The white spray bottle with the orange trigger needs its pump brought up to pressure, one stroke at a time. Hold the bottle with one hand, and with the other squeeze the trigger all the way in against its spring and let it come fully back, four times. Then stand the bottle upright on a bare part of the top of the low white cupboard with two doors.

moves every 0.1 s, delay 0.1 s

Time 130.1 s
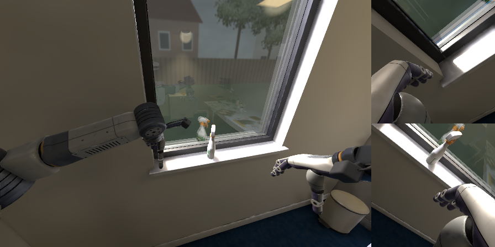C524 R574578314500600500477500597096t515488623i521606624m504606625r487607622l472604602e630543225 L472579353500600500523500403096t515512623i521394624m504394625r487393622l472396602e402549297 E486524

hold
B501500497
B502500490
B504500481
B506500470
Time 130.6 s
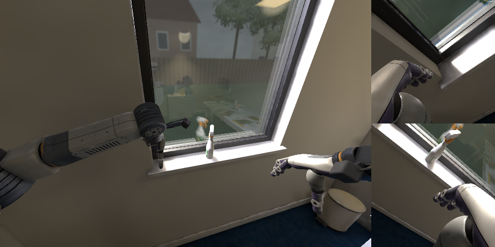C524 R574578314500600500477500597096t515488623i521606624m504606625r487607622l472604602e630543225 L472579353500600500523500403096t515512623i521394624m504394625r487393622l472396602e402549297 E486524

B509500460
B511501451
B513501444
B514501436
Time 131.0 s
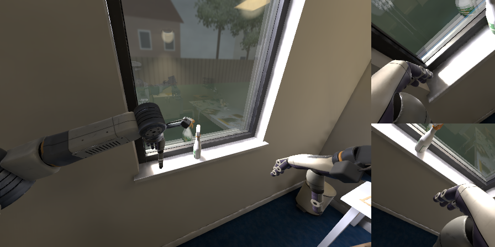C524 R574578314500600500477500597096t515488623i521606624m504606625r487607622l472604602e630543225 L472579353500600500523500403096t515512623i521394624m504394625r487393622l472396602e402549297 E486524

B516503430
B517504424
B519504420
B519506418
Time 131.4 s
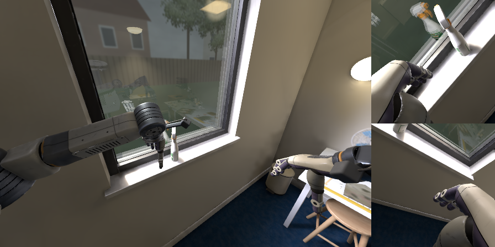C524 R574578314500600500477500597096t515488623i521606624m504606625r487607622l472604602e630543228 L472579353500600500523500403096t515512623i521394624m504394625r487393622l472396602e400549294 E486524

B519508416
B519509415
B518509416
B517510418
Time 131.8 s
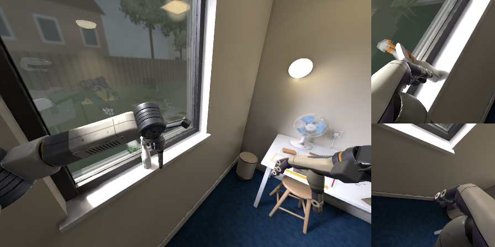C524 R574578314500600500477500597096t515488623i521606624m504606625r487607622l472604602e630543224 L472579353500600500523500403096t515512623i521394624m504394625r487393622l472396602e402549297 E486524

B514511422
B513511427
B512510431
B510509439
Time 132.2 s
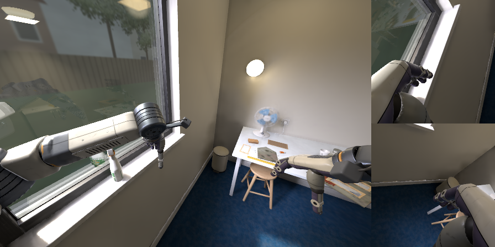C524 R574578314500600500477500597096t515488623i521606624m504606625r487607622l472604602e629543225 L472579353500600500523500403096t515512623i521394624m504394625r487393622l472396602e402549297 E486524

B508509446
B506508455
B505506465
B503504474
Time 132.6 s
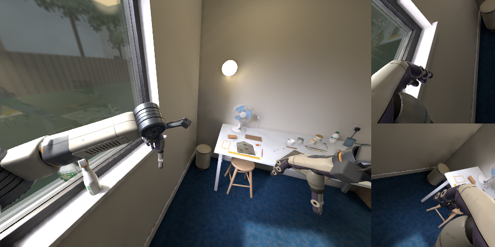C524 R574578314500600500477500597096t515488623i521606624m504606625r487607622l472604602e630543226 L472579353500600500523500403096t515512623i521394624m504394625r487393622l472396602e401548295 E486524

B502503484
hold
hold
hold
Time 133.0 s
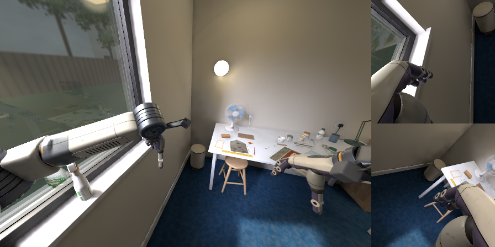C524 R574578314500600500477500597096t515488623i521606624m504606625r487607622l472604602e629543225 L472579353500600500523500403096t515512623i521394624m504394625r487393622l472396602e402549297 E486524

hold
hold
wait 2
L498501502501499500500
L495503503503497499500
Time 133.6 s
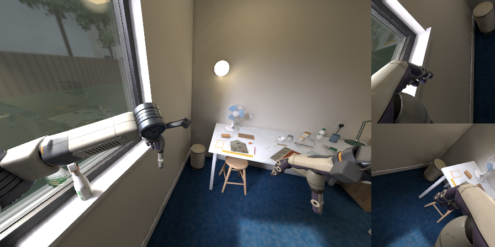C524 R574578314500600500477500597096t515488623i521606624m504606625r487607622l472604602e629543225 L472579353500600500523500403096t515512623i521394624m504394625r487393622l472396602e402549297 E486524

L491506506506494498500
L487508509509491497500
L483510513512488497500
L481511514514486496500
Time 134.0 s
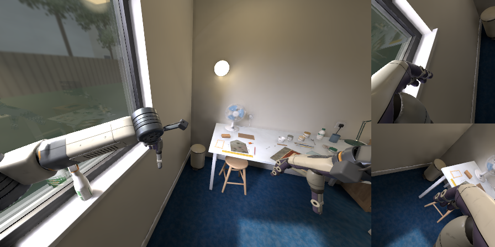C524 R574578314500600500477500597096t515488623i521606624m504606625r487607622l472604602e629543225 L468581357503600509532508406096t515512623i521394624m504394625r487393622l472396602e399552296 E486524

L480513514514485496500
L479512513514486496500
L478512512514486496500
L477511510515486496500
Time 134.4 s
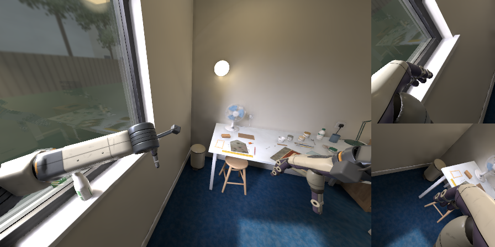C524 R574578314500600500477500597096t515488623i521606624m504606625r487607622l472604602e630543225 L461585362504597526548521415096t515512623i521394624m504394625r487393622l472396602e396556294 E486524

L477512508515485496500e492511495
L476511507514485496500
L476510506514485496500
L474510505514485496500
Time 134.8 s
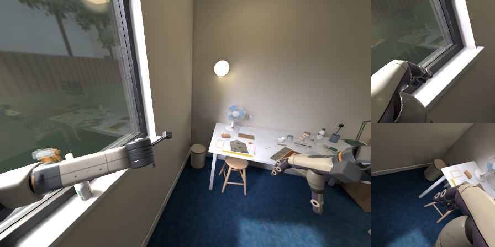C524 R574578314500600500477500597096t515488623i521606624m504606625r487607622l472604602e630543225 L451590367503588547566533433096t515512623i521394624m504394625r487393622l472396602e391562292 E486524

L474511503514486496500
L474511501514486496500
L473511499514485496500
L473511497514485496500e495515494
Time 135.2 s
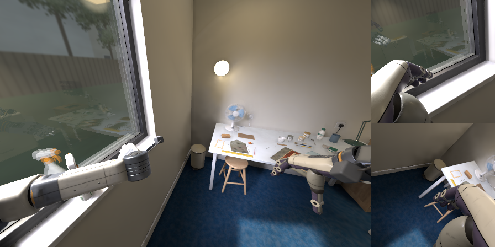C524 R574578314500600500477500597096t515488623i521606624m504606625r487607622l472604602e629543225 L442593369498579561578539451096t515512623i521394624m504394625r487393622l472396602e389567290 E486524

L473511496514486497500e495512494
L473512494515486497500
L473512493515485496500
L473513491514485496500
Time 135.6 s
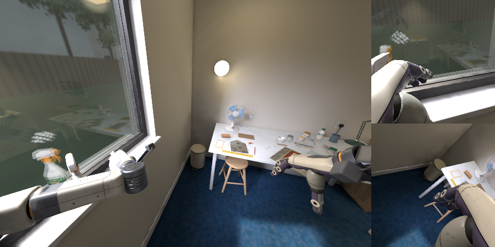C524 R574578314500600500477500597096t515488623i521606624m504606625r487607622l472604602e629543225 L431596368489567574587542476096t515512623i521394624m504394625r487393622l472396602e386573287 E486524

L473513490514485496500
L474514489514486496500
L475514487514486496500
L477514487513487496500e501540484
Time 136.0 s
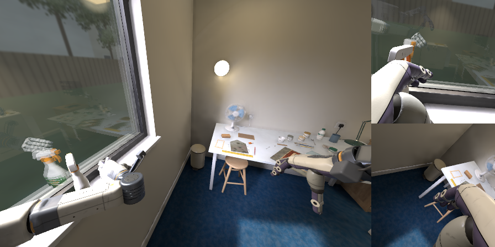C524 R574578314500600500477500597096t515488623i521606624m504606625r487607622l472604602e630543225 L420601364477553582592539501096t515512623i521394624m504394625r487393622l472396602e385580284 E486524

L477515485513486496500e507563474
L475517483513485496500e513570469
L475518481514485497500e515560469
L476519480515485497500e515548472
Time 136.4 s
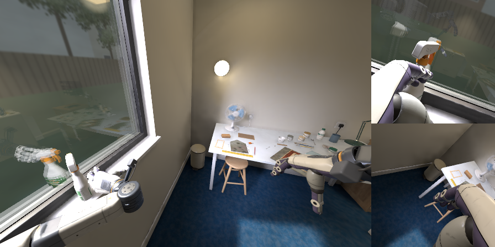C524 R574578314500600500477500597096t515488623i521606624m504606625r487607622l472604602e630543225 L411606359464540584592531524096t515512623i521394624m504394625r487393622l472396602e387600275 E486524

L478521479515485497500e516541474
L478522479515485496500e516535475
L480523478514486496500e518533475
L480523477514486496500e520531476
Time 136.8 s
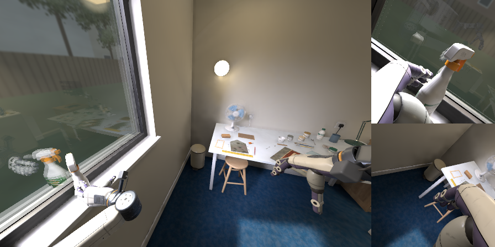C524 R574578314500600500477500597096t515488623i521606624m504606625r487607622l472604602e629543225 L400614350448524582585517550096t515512623i521394624m504394625r487393622l472396602e394620262 E486524

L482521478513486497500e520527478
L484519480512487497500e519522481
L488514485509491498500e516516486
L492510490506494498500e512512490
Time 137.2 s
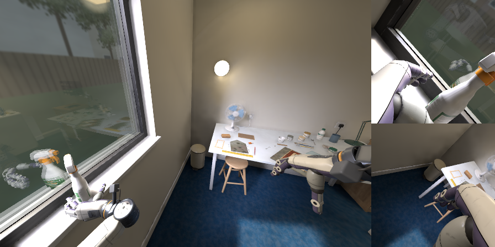C524 R574578314500600500477500597096t515488623i521606624m504606625r487607622l472604602e630543225 L392622342435514574576504565096t515512623i521394624m504394625r487393622l472396602e401629254 E486524

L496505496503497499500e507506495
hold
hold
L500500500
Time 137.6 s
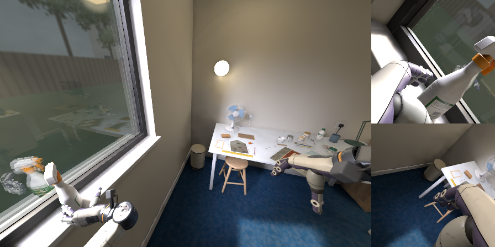C524 R574578314500600500477500597096t515488623i521606624m504606625r487607622l472604602e629543225 L391624340432512572573500568096t515512623i521394624m504394625r487393622l472396602e403631253 E486524

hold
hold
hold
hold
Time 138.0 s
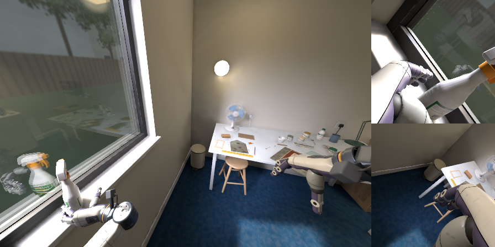C524 R574578314500600500477500597096t515488623i521606624m504606625r487607622l472604602e629543225 L391624340432512572573500568096t515512623i521394624m504394625r487393622l472396602e403631253 E486524

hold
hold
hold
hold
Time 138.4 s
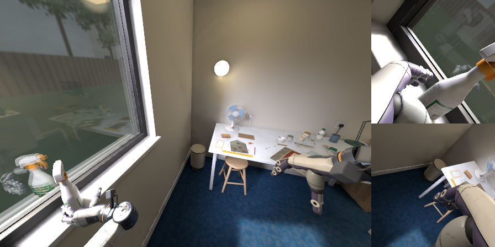C524 R574578314500600500477500597096t515488623i521606624m504606625r487607622l472604602e629543225 L391624340432512572573500568096t515512623i521394624m504394625r487393622l472396602e403631253 E486524

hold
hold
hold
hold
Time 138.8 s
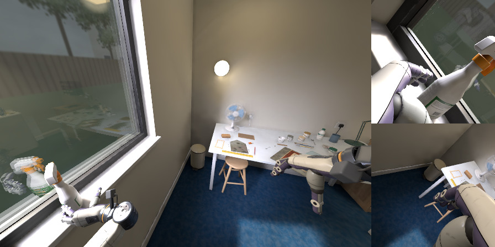C524 R574578314500600500477500597096t515488623i521606624m504606625r487607622l472604602e629543225 L391624340432512572573500568096t515512623i521394624m504394625r487393622l472396602e403631253 E486524

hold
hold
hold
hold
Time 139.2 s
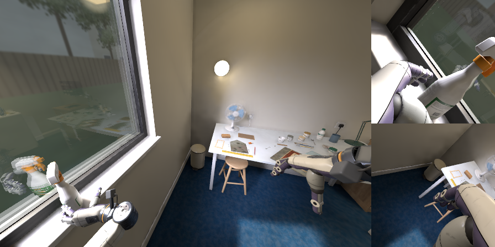C524 R574578314500600500477500597096t515488623i521606624m504606625r487607622l472604602e630543225 L391624340432512572573500568096t515512623i521394624m504394625r487393622l472396602e403631253 E486524

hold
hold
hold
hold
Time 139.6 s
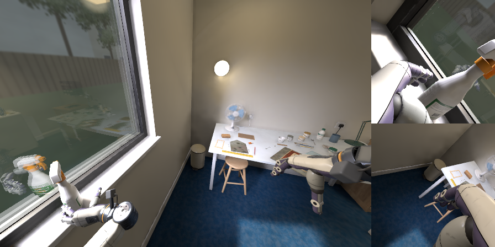C524 R574578314500600500477500597096t515488623i521606624m504606625r487607622l472604602e630543225 L391624340432512572573500568096t515512623i521394624m504394625r487393622l472396602e403631253 E486524

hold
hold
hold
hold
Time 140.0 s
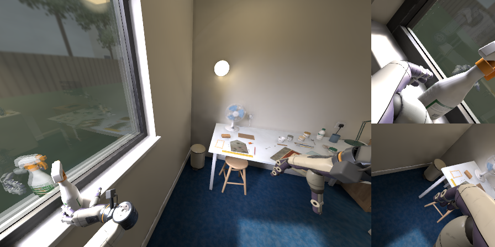C524 R574578314500600500477500597096t515488623i521606624m504606625r487607622l472604602e630543225 L391624340432512572573500568096t515512623i521394624m504394625r487393622l472396602e403631253 E486524

L496500496500501500500
L490500492500502500500e496504486
L480501489500503500500e496508476
L473501492500504500500e499510473
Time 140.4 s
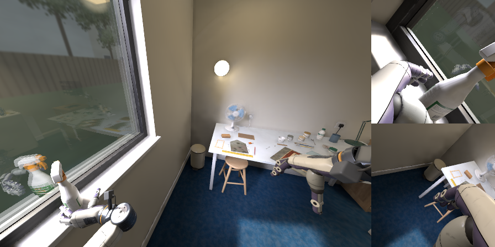C524 R574578314500600500477500597096t515488623i521606624m504606625r487607622l472604602e629544224 L388624338433512574574500567096t515512623i521394624m504394625r487393622l472396602e401632248 E486524

L472500504e506508484
L474500516t500495501i500505501m500506500r500506500l500504502e514507498
L479501522t500489501i500512501m500512500r500512500l500509505e518506509
L483501521500500500500t500492501i500507501m500511500r500511500e515504511
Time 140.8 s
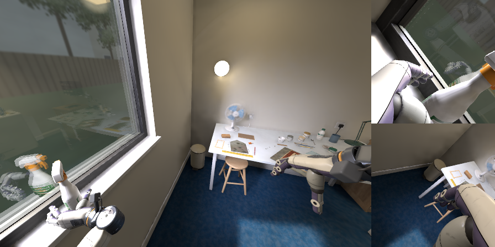C524 R574578314500600500477500597096t515488623i521606624m504606625r487607622l472604602e630543225 L379624340436512576576500565096t515511623i521396625m504395625r488395622l472397603e404634245 E486524

L487500517t500494500i500504500m500505500r500505500e509501510
L490499512t500496501i500502500r500502500
L494500506t500485501i500508501m500503500
Lt500495500i500501500m500502500
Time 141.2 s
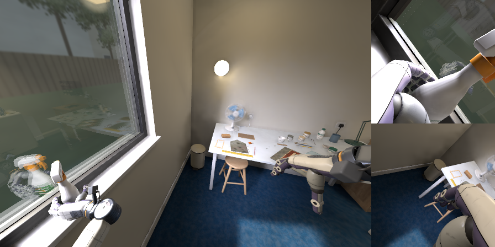C524 R574578314500600500477500597096t515488623i521606624m504606625r487607622l472604602e629543225 L373624346436512576576500565080t515501625i521405626m504405625r488405622l472405607e408635249 E486524

L500500501t500488500i500505501m500504500
Lt500508499i500498499m500499500
Li500498499
Lt500500499i500500499m500505500r500505500l501503501
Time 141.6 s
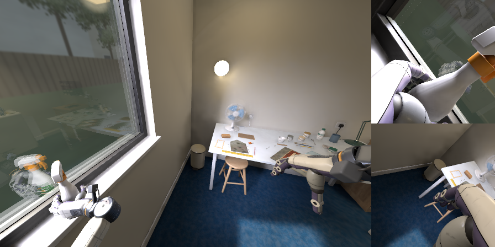C524 R574578314500600500477500597096t515488623i521606624m504606625r487607622l472604602e629543225 L373624347436512576576500565071t515494625i521409626m504408625r488406622l472405607e407634249 E486524

Lt500497500i500504500m500505500
Lt500496500i500505500m500505500r500505500
Lt500496500i500505500m500505500r500505500l500509501
Li500505500m500505500r500505500
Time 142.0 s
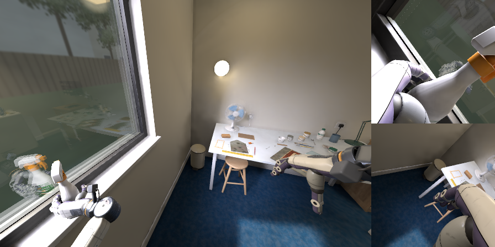C524 R574578314500600500477500597096t515488623i521606624m504606625r487607622l472604602e630543225 L373624347436512576576500565066t515493625i521412625m504412625r488411622l473407608e408634249 E486524

Lt500496500i500505500m500505500r500505500l500507501
Lt500496500i500505500m500499500r500505500l500506500
Lt500496500i500505500m500498500r500505500l500506500
Lt500496500i500501500r500501500l500501500
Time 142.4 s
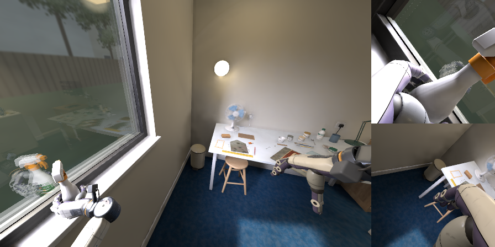C524 R574578314500600500477500597096t515488623i521606624m504606625r487607622l472604602e630543225 L373624347436512576576500565057t515489625i521418625m504416625r488417622l473418609e408634249 E486524

Lt500496500i500498500r500498500l500498500
Lt500496500i500498500r500498500
Lt500496500
Lt500496500l500499500
Lt500496500
Lt500497499i500503500m500501500r500501500l500501500
Lt501486497i500508499m500505499r500502500
Lt502474493i500515498m500508499r500504500l500502500
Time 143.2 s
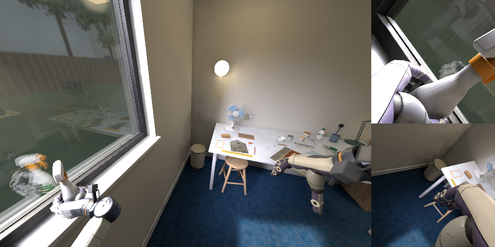C524 R574578314500600500477500597096t515488623i521606624m504606625r487607622l472604602e629543225 L373624347436512576576500565049t515481624i521419625m504415625r488418622l473419609e407634249 E486524

Lt503467489i499518497m500509498r500505500l500502500
R497499501500500501500 L501498499i499518497m500507499l500503500
R493497504499501503500 L502493498t502467489i499521496m500509498r500505499
R484494510498502506500 L504485496r500506499l500503500
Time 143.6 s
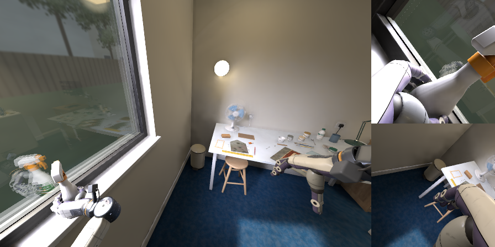C524 R574578314500600500477500597096t515488623i521606624m504606625r487607622l472604602e630543225 L373624347436512576576500565044t516478624i521420625m504418625r487418622l472420609e408634249 E486524

R474491517497503509500 L507476492l501503500e507504497
R464488523496504512500 L514474484m501508499e512508492
R457486527495505515500 L524480475e521513483
R453485528495505516500 L533484471500502501500e525515479
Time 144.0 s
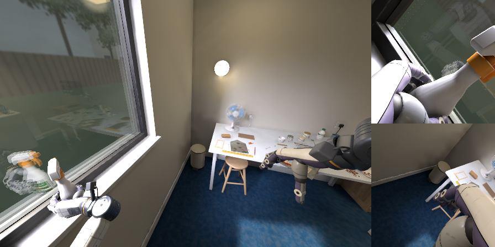C524 R564574319489599497481501598096t515488623i521606624m504606625r487607622l472604602e633544240 L376617344436513576576500565044t515478624i520420625m504419625r487419621l472421609e410636248 E486524

R451484529495506517500 L541485473501504500500
R452485529495506517500e479554595 L545482486501507500500
R451484530494506517500e467548587 L547479503501510500500e507501505
R450484530495505517500e462535574 L547477518500513501500e504496516
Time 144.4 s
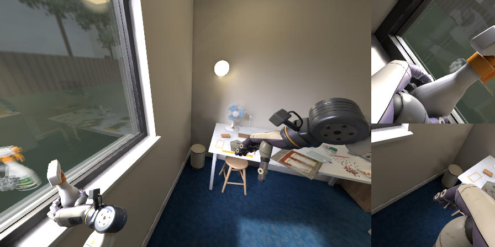C524 R543567332464593491489505599096t515488623i521606624m504606625r487607622l472604602e627564283 L392610334441513580580499560044t515478624i520420625m504419625r487419621l472421609e419641242 E486524

R450485529495505517500 L544476525500514501500e506495521
R450485528495505517500 L544477526500515500500e511496523
R451485527495505517500 L544476526501515500500e512496523
R452485527495506517500 L544476526500515500500e512494524
